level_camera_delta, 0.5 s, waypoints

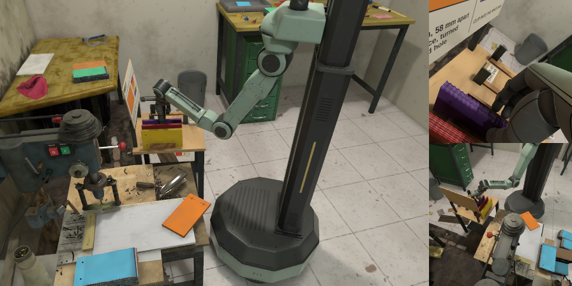R -253 956 1411, 1 99 -10, -12 10 99, 27, tips 20 33 149, 31 79 150, 8 79 150, -13 48 80. Base. Camera 1561, 2 62 79, 100 -3 0

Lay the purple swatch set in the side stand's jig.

R500500496500500500483t500509500i500491500m500491500r500500500 B500500500
